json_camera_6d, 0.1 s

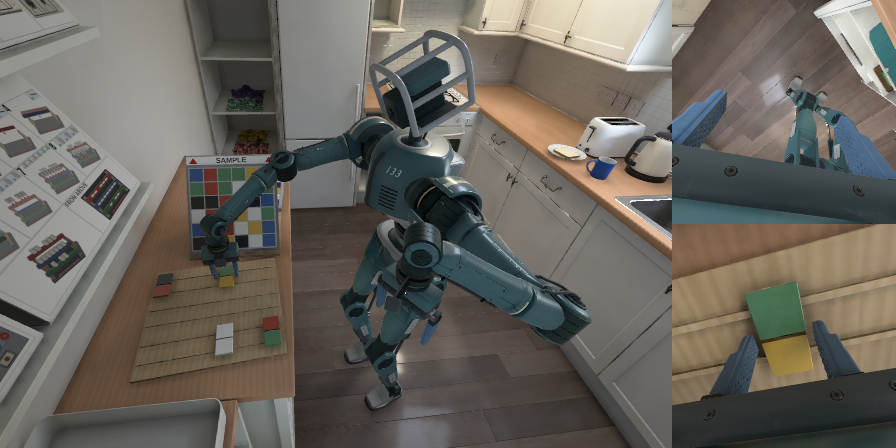R -374 169 1121, -2 78 62, 97 -12 19, 57. L 139 199 692, -4 78 62, -67 -48 57, 110. Base. Camera 876, 4 -78 -62
{"right": {"position": [-0.374, 0.169, 1.121], "rotation": [-0.223, -0.613, 0.758, 0.975, -0.121, 0.188], "gripper": 0.057}, "left": {"position": [0.139, 0.199, 0.692], "rotation": [-0.745, 0.392, -0.540, -0.667, -0.481, 0.570], "gripper": 0.110}, "base": [0.000, 0.000, 0.000]}

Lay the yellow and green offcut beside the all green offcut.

{"right": {"position": [-0.374, 0.170, 1.122], "rotation": [-0.222, -0.613, 0.758, 0.975, -0.120, 0.188], "gripper": 0.038}, "left": {"position": [0.139, 0.199, 0.692], "rotation": [-0.745, 0.392, -0.540, -0.666, -0.481, 0.570], "gripper": 0.110}, "base": [0.000, 0.000, 0.000]}
